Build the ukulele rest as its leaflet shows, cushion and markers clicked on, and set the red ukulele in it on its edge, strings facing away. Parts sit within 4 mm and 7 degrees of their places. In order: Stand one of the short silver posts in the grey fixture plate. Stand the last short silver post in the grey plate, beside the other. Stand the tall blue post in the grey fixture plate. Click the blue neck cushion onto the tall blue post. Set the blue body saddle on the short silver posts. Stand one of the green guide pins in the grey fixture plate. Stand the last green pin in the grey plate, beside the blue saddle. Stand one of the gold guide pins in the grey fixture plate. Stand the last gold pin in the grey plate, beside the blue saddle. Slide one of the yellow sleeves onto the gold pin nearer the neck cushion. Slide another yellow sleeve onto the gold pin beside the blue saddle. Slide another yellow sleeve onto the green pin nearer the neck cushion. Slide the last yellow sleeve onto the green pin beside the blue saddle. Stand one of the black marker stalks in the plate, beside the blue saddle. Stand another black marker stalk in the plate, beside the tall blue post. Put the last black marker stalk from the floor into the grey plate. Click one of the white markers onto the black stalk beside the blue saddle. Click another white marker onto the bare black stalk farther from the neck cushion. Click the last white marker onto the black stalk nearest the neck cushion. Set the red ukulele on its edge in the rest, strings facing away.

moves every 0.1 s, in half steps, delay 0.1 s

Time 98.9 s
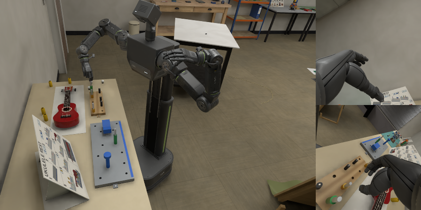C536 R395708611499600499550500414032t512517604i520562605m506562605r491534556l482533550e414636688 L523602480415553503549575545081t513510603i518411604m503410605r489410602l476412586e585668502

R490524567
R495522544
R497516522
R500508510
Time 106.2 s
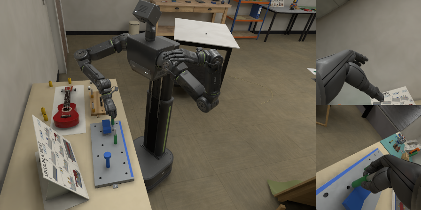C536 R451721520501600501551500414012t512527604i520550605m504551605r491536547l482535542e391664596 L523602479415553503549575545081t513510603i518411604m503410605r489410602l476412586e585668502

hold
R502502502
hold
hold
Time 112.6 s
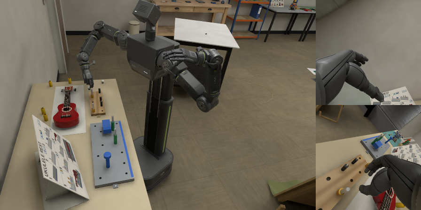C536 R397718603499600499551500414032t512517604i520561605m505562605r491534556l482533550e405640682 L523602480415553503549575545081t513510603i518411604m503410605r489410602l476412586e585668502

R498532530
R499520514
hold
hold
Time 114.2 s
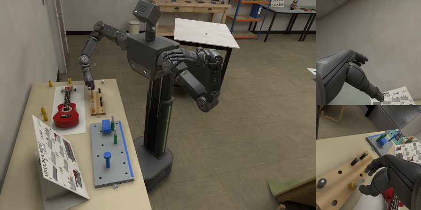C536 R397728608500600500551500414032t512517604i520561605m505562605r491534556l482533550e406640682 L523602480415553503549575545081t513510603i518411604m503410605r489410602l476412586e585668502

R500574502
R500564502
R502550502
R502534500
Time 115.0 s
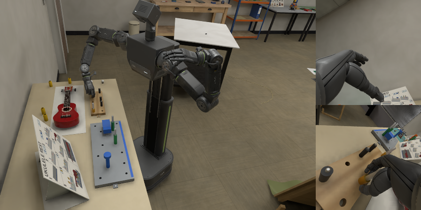C536 R396744608500600500551500414032t512517604i520561605m505562605r491534556l482533550e399646674 L523602479415553503549575545081t513510603i518411604m503410605r489410602l476412586e585668502

hold
Rt500502500i500497500m500497500
Rt500504500i500495500m500495500
hold
Rt500504500i500495500m500495500
Rt500503500i500495500m500495500
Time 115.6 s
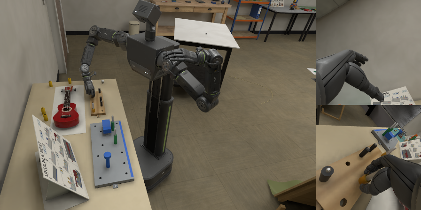C536 R396744608500600500551500414024t513520604i520557605m505557605r491534556l482533550e399646674 L523602479415553503549575545081t513510603i518411604m503410605r489410602l476412586e585668502

Rt500503500i500495500m500495500
Rt500503500i500495500m500495500
Rt500504500i500495500m500495500
Ri500498500m500499500
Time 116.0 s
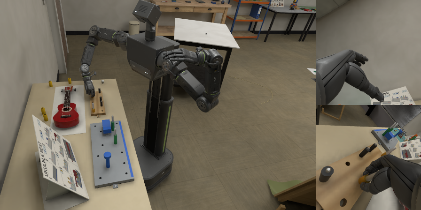C536 R397744608500600500551500414016t513523604i520552606m505552605r491534556l482533550e399646674 L523602479415553503549575545081t513510603i518411604m503410605r489410602l476412586e585668502

Rt500504499i499498499m500498499
Rt501512497i499494498m500494497r500500498l500500498
Rt502519493i498490496m500490495l501500498
R502496502t502519493r500500497
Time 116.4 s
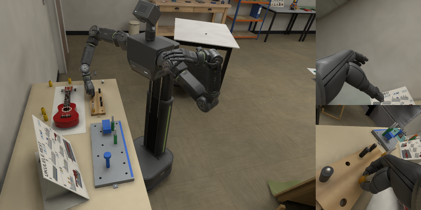C536 R396744608500600500551500414014t513525604i520551605m505551605r491534555l482533549e399646674 L523602479415553503549575545081t513510603i518411604m503410605r489410602l476412586e585668502

R502476500t502520493i498489496m499489495l501500498
R502450498r500500498
R505424487r500500498l500500498
R513410470r500500498l500500498
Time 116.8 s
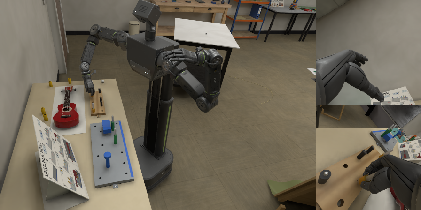C536 R397738608500600500551500414012t513525604i520550605m505550605r491533552l482533547e400644676 L523602479415553503549575545081t513510603i518411604m503410605r489410602l476412586e585668502

R523410440500502500500
R531420413r500500498l500501498
R538434391498504498500
R542446382498504500500r500501498l500501498
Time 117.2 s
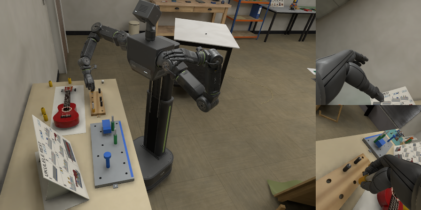C536 R401723597500600500550501414012t513525604i520550605m505550605r492533550l482534545e402642678 L523602480415553503549575545081t513510603i518411604m503410605r489410602l476412586e585668502

R545456377498504500500e443522424
R547464375498504500500
R545470375498504500500r500501499l500501499
R548474373500504500500
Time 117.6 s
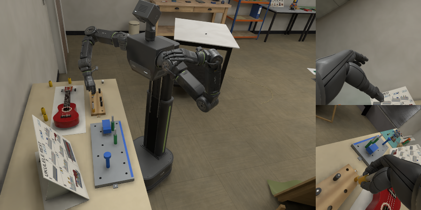C536 R408716575500600500548500412012t513525604i520550605m505550605r492534549l482534544e393646665 L523602479415553503549575545081t513510603i518411604m503410605r489410602l476412586e585668502

R548478371498506500500
R548484371e461514365
R548488373498504500500t501520493m500490496r500501499
R548490373498504500500
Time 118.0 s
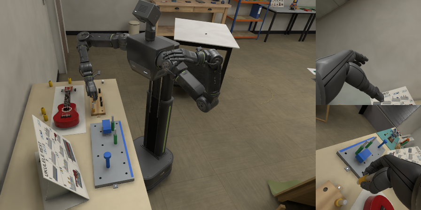C536 R416713552500600500546500411012t513525604i520550605m505550605r492535548l482535543e384649643 L523602479416553503549575545081t513510603i518411604m503410605r489410602l476412586e585668502

R548494371498504500500
R548498371498506500500
R548502371e519516363
R546506373498504502500e531516364
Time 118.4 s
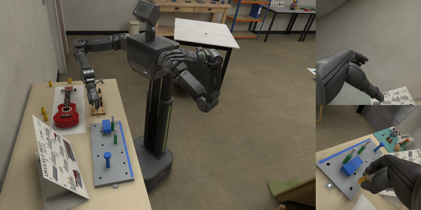C536 R425712529501600501544500410012t512525604i520550605m505550605r492536547l482535543e382652618 L523602479415553503549575545081t513510603i518411604m503410605r489410602l476412586e585668502

R546512373498504502500e540512370
R545518375498506500500
R545524377
R544534381498504500500
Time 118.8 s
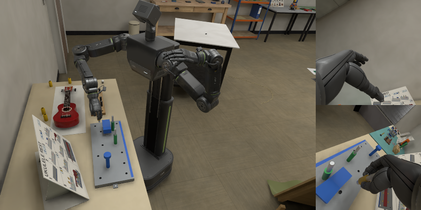C536 R433714506501600501542501409012t512525604i520550605m505550605r492536547l482535543e389655595 L523602479415553503549575545081t513510603i518411604m503410605r489410602l476412586e585668502

R537548395498504502500
R531560414
R519570449
R509576475
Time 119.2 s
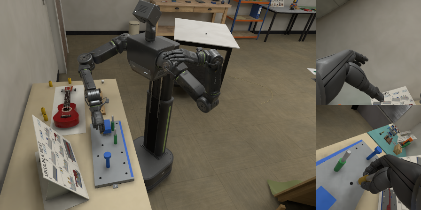C536 R440723487501600501540501408012t512525604i520550605m505550605r492536547l482535543e402661577 L523602479415553503549575545081t513510603i518411604m503410605r489410602l476412586e585668502

R501568496
R498552502
R497530503
hold
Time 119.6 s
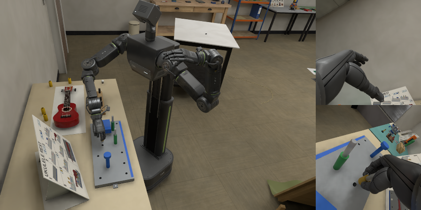C536 R440734485500600500540500408012t512525604i520550605m505550605r492536547l482535543e408667574 L523602479415553503549575545081t513510603i518411604m503410605r489410602l476412586e585668502

hold
hold
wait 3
R499498506t503520493m499489495
hold
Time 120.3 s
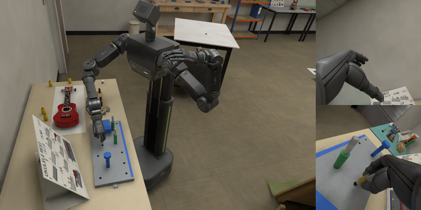C536 R440735485500600500540500408012t512525604i520550605m505550605r492536547l482535543e408669574 L523602479415553503549575545081t513510603i518411604m503410605r489410602l476412586e585668502

R499498506
hold
hold
hold
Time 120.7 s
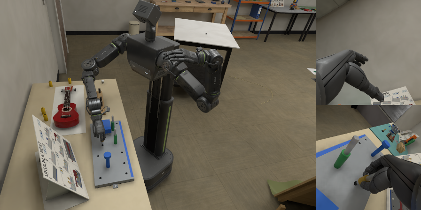C536 R440735486500600500540500408012t513525604i520550605m505550605r492536547l482535543e408668574 L523602479415553503549575545081t513510603i518411604m503410605r489410602l476412586e585668502

hold
R502502502
R502506502500500502500e506496493
R502508502
R502508502
R502506500502500502500
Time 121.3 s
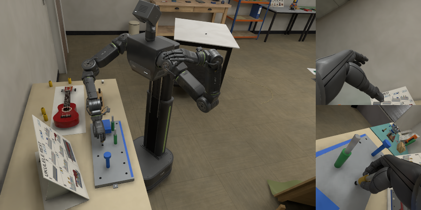C536 R440736486500600500540500408012t513525604i520550605m505550605r492536547l482535543e408668574 L523602479415553503549575545081t513510603i518411604m503410605r489410602l476412586e585668502

R504508501
R502510502
R501512504
R499512504
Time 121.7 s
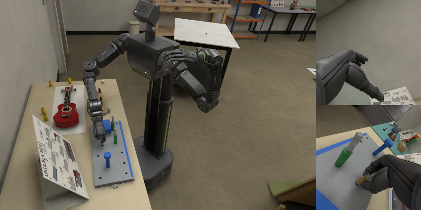C536 R441738485499600501540501408012t513525604i520550605m505550605r492536547l482535543e410669573 L523602479415553503549575545081t513510603i518411604m503410605r489410602l476412586e585668502

R499512504
R500512502
R502512502t501520493i498491497
R502512502
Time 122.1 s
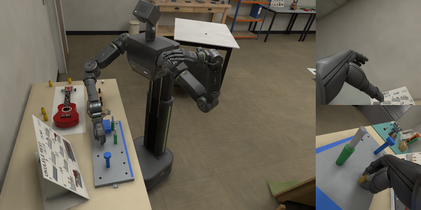C536 R440740485499600501540501408012t513525604i520550605m505550605r492536547l482535543e411670573 L523602479415553503549575545081t513510603i518411604m503410605r489410602l476412586e585668502

R501512504
R501512504
R499510504
hold
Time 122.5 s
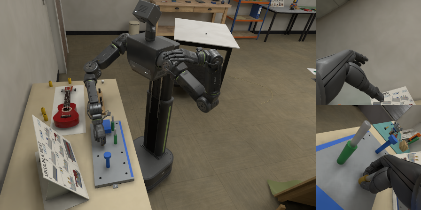C536 R441743485499600501540501408012t513525604i520550605m505550605r492536547l482535543e412672573 L523602479415553503549575545081t513510603i518411604m503410605r489410602l476412586e585668502

hold
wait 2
R501500504t500510497i499495498m500495497
R501498504t500501500i500500501m500499500
R499496504t500499500i500501500m500501500
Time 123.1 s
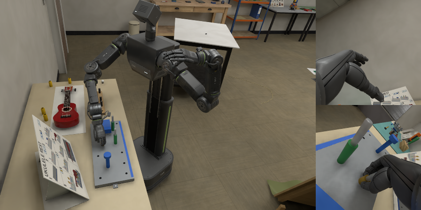C536 R441743485499600501540501408012t513525604i519550605m505550605r492536547l482535543e412672573 L523602479415553503549575545081t513510603i518411604m503410605r489410602l476412586e585668502

R500494502t500498500i500502500m500501500
Rt500498500i500502499m500502500
R502490502t500498500i500503500m500503500
R499474504t500492500i500509500m500510500r500500502l500499502
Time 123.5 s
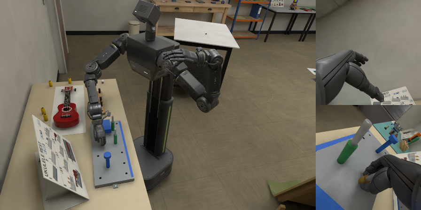C536 R441743485499600501540501408017t513522604i520552606m505552606r492536547l482535543e412672573 L523602479415553503549575545081t513510603i518411604m503410605r489410602l476412586e585668502

R499454504t500494500r500499503l501498503
R499430504t500496500r500498506l501498505
R499416504l500500503e471452502
R498416510r500500503l500500502
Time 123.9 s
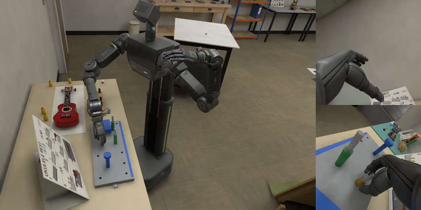C536 R440736485498600501540501408032t513517604i520561606m505561606r492535550l482533546e409668573 L523602479415553503549575545081t513510603i518411604m503410605r489410602l476412586e585668502

R496426520m501500500r500500502l500500501
R484440546500498500500r500500502l500500501
R472452574l500500501
R462462600500496498500l500500501
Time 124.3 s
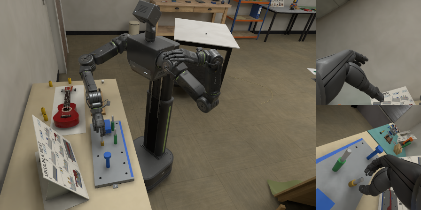C536 R440723488498600500540501408032t513517604i520561606m505562606r492534554l482533548e402661576 L523602479415553503549575545081t513510603i518411604m503410605r489410602l476412586e585668502

R457472614500494498500r500500501e432474598
R454480621500494498500l500500501
R453486623502494498500
R455492623502494498500
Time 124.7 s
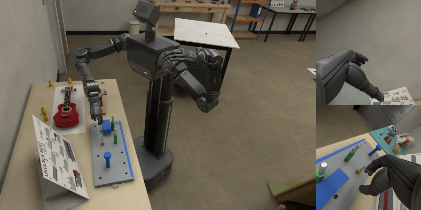C536 R432717506498600499542500409032t513517604i520561606m506562606r492534555l482533549e390656593 L523602479415553503549575545081t513510603i518411604m503410605r489410602l476412586e585668502

R455494625502494498500
R453498625500494498500
R453502625502494498500e482480623
R453506625502494498500
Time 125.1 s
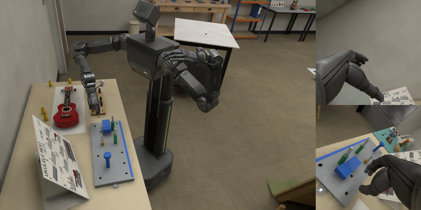C536 R424716527499600499545500411032t513517604i520561606m506562606r492534556l482533550e383654614 L523602479415553503549575545081t513510603i518411604m503410605r489410602l476412586e585668502

R453510623502494498500
R456514621502494498500
R459520614500494498500
R465524599
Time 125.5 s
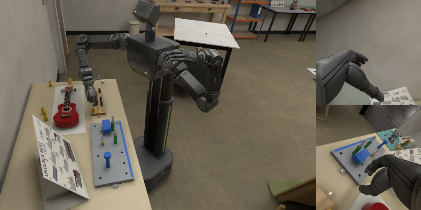C536 R416717549499600499548500412032t513517604i520561606m506562606r492534556l482533550e383651636 L523602479415553503549575545081t513510603i518411604m503410605r489410602l476412586e585668502

R468528581502496498500
R478530557
R487528534502498500500
R494520517
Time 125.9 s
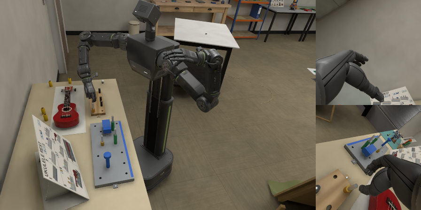C536 R410721563500600500550500414032t513517604i520561606m506562606r492534556l482533550e386650651 L523602480415553503549575545081t513510603i518411604m503410605r489410602l476412586e585668502

hold
hold
hold
hold
hold
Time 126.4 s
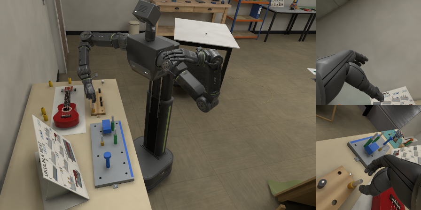C536 R409724565500600500551500414032t513517604i520561606m506562606r492534556l482533550e387651652 L523602479415553503549575545081t513510603i518411604m503410605r489410602l476412586e585668502

R502498500
R502498498
hold
hold
R500500502
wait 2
R500516502
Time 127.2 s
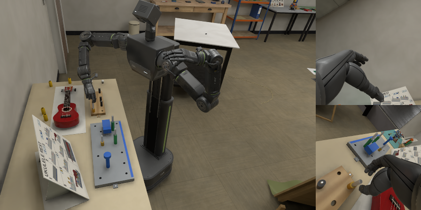C536 R409724565500600500551500414032t513517604i520561606m506562606r492534556l482533550e387651651 L523602479415553503549575545081t513510603i518411604m503410605r489410602l476412586e585668502

R500534502
R500558502
R501572504e497526475
R502574502e496524472
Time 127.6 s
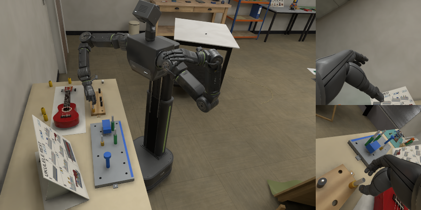C536 R409729565500600500551500414032t513517604i520561606m506562606r492534556l482533550e386653650 L523602479415553503549575545081t513510603i518411604m503410605r489410602l476412586e585668502

R502566502
R502550502
R502534502
R500518502
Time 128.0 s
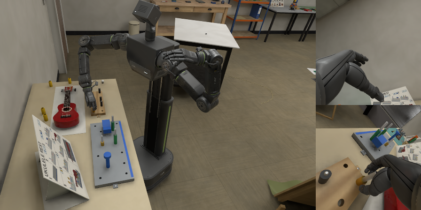C536 R409741565500600500551500414032t513517604i520561606m506562606r492534556l482533550e386657645 L523602479415553503549575545081t513510603i518411604m503410605r489410602l476412586e585668502

hold
hold
R502500502
hold
hold
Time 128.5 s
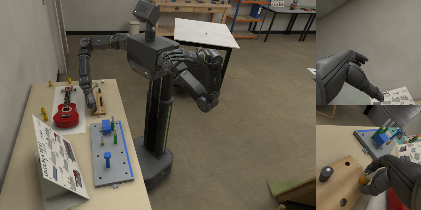C536 R409744565500600500551500414032t513517604i520561606m506562606r492534556l482533550e386658645 L523602479415553503549575545081t513510603i518411604m503410605r489410602l476412586e585668502

Rt500503500i500496500m500496500
Rt500505500i500494500m500494500
Ri500494500
Rt500504500i500494500m500494500
Rt500504500i500494500m500494500
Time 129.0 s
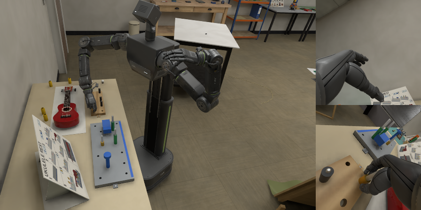C536 R409744565500600500551500414024t513521604i520556606m506557606r492534556l482533550e386658645 L523602479415553503549575545081t513510603i518411604m503410605r489410602l476412586e585668502

Rt500504500i500494500m500494500
Rt500504500i500494499m500494499
Rt500501500i500498499m500498499
Rt501509497i499495498m499496497r500500499l501500500
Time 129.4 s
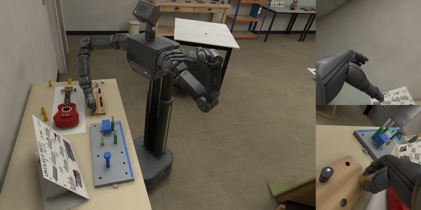C536 R409744565500600500551500414015t513523605i520551606m506552606r492534556l482533550e386658645 L523602479415553503549575545081t513510603i518411604m503410605r489410602l476412586e585668502

Rt501517494i499493497m499493496r500500497l501500498
R500496502t502522492i498490496m499491495
R500476502t502519493
R500452500m500490496r500500498l500500498
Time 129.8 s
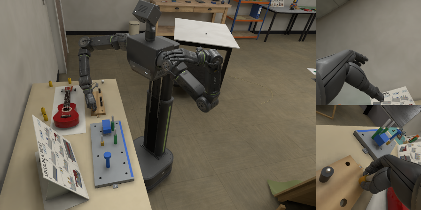C536 R409744565500600500551500414012t513525604i520550605m505551605r492534553l482533548e386658645 L523602479415553503549575545081t513510603i518411604m503410605r489410602l476412586e585668502

R506428489500502500500r500500498
R514416472500506500500r500500498l500500498
R526418444500512500500
R538428416500518500500t501519494r500500498l500501498
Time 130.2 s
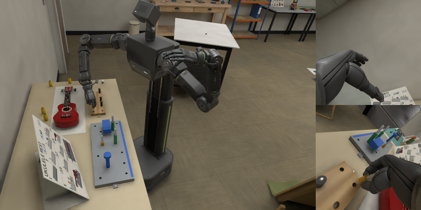C536 R410733563500600500549500413012t513525604i520550605m506551605r492534551l482533546e386655647 L523602480415553503549575545081t513510603i518411604m503410605r489410602l476412586e585668502

R549444394498524500500
R553458385498526500500e488516393
R556470381498528500500t501519493r500501498l500501498e495520380
R557480379498528500500e506530375
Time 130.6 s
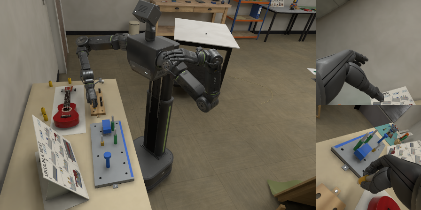C536 R417722546500600500538500407012t513525604i520550605m506551605r492534549l482534544e383656634 L523602479415553503549575545081t513510603i518411604m503410605r489410602l476412586e585668502

R556492381498528500500e517538375
R555506387498526500500
R547522404498522500500r499501499
R537534424498516500500
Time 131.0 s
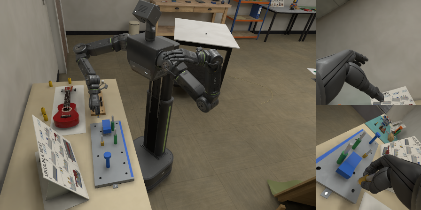C536 R427721525500600501522501402012t513526604i520550605m506551605r492535548l482535543e385661612 L523602479415553503549575545081t513510603i518411604m503410605r489410602l476412586e585668502

R522550456498510500500
R510560482
R502558498498502502500
R499548504
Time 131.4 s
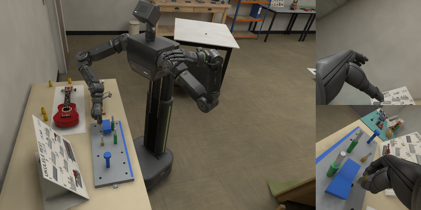C536 R432728514501600500515500401012t513526604i520550605m506551605r491535547l482535543e391668601 L523602479415553503549575545081t513510603i518411604m503410605r489410602l476412586e585668502

R499528504
hold
hold
hold
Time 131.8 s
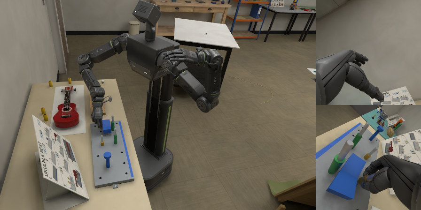C536 R432735514500600500514500401012t513526604i520550605m506551605r491535547l482535543e392672601 L523602479415553503549575545081t513510603i518411604m503410605r489410602l476412586e585668502

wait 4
R499498504
hold
hold
hold
R500502502
R502504502502500502500
R502508502
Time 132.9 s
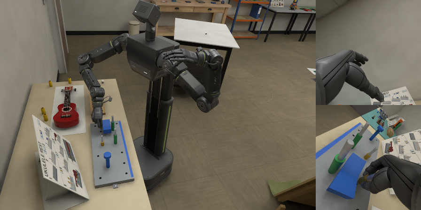C536 R432735515500600500514500401012t513526604i520550605m506551605r491535547l482535543e392672601 L523602479415553503549575545081t513510603i518411604m503410605r489410602l476412586e585668502

R502508500502500502500
R502508500502500502500
R502508500501500504500
R502510502
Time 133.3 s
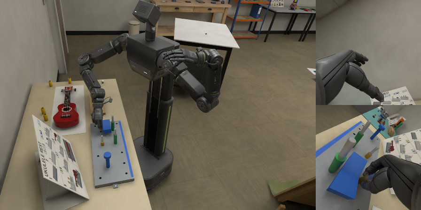C536 R432736514499600501514501401012t513526604i520550605m506551605r491535547l482535543e393673600 L523602479415553503549575545081t513510603i518411604m503410605r489410602l476412586e585668502

R500512502
R499512504
R500512502
R502512502
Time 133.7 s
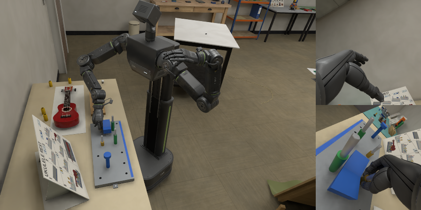C536 R432739514497600501514502401012t513526604i520550605m506551605r491535547l482535543e394674600 L523602479415553503549575545081t513510603i518411604m503410605r489410602l476412586e585668502

R502512502
R501512504e503500497
R499512504
R500512502
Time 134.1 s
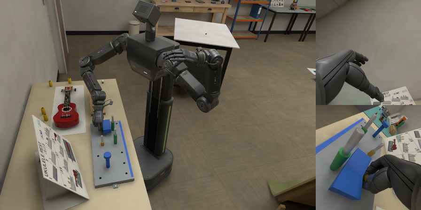C536 R432741514497600501514502401012t513526604i520550605m506551605r491535547l482535543e394675600 L523602479415553503549575545081t513510603i518411604m503410605r489410602l476412586e585668502

R500514502
R500510502
hold
R499502504
